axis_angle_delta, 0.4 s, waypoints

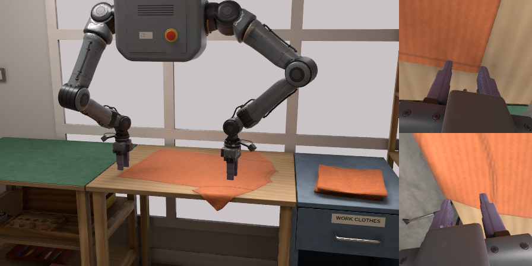R 69 -266 881, 0 0 -100, 99 -15 0, 44. L 193 263 846, 0 0 -100, -99 14 0, 41. Base. Camera -1603 -454 1478, 95 19 -24, 19 -98 0

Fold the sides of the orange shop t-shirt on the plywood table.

right position: -0.3 0.2 -6.3
left position: -0.1 0.0 -3.0
